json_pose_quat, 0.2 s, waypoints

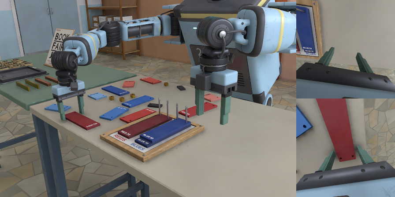R 655 -302 16, -1 -2 -100, 100 -8 -1, 69. L 600 271 137, 1 0 -100, 18 98 0, 69. Base. Camera 1211 630 434, -68 -65 -33, -68 74 -5
{"right": {"position": [0.655, -0.302, 0.016], "rotation": [0.002, 0.734, 0.680, -0.010], "gripper": 0.069}, "left": {"position": [0.600, 0.271, 0.137], "rotation": [0.003, 0.088, 0.996, -0.001], "gripper": 0.069}, "base": [0.000, 0.000, 0.000]}

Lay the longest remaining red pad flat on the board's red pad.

{"right": {"position": [0.654, -0.301, 0.014], "rotation": [0.004, 0.731, 0.683, -0.006], "gripper": 0.040}}
